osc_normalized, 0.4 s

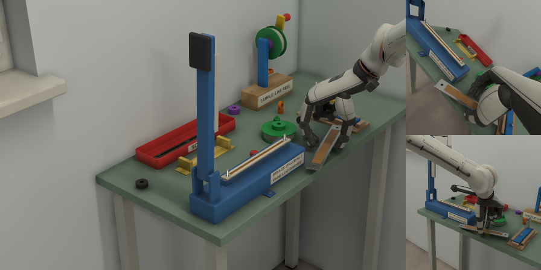R 406 -431 33, 0 0 -100, 100 0 0, 43, tips 21 34 177, 34 98 178, 9 98 178, -14 57 94, -30 55 85. Camera 23 1018 831, 40 -79 -46, -90 -43 -4

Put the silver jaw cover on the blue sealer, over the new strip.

[0.000, 0.004, -0.035, 0.000, 0.000, 0.000, 0.62, 0.001, 0.038, 0.000, 0.000, -0.050, 0.000, -0.002, -0.050, 0.000, 0.000, 0.000, 0.000, 0.000, 0.000, 0.000]
